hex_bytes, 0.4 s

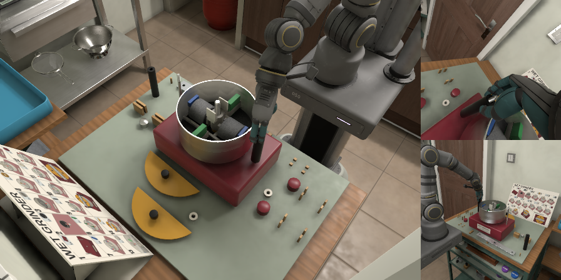R 117 606 462, 1 100 -3, -43 -2 -90, 18, tips 13 25 104, 20 55 105, 5 56 105. Base. Camera 828, 0 81 59, 100 0 0

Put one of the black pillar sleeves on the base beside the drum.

7FF7FB860800800800F567EE7F3805800800800800800800800800800
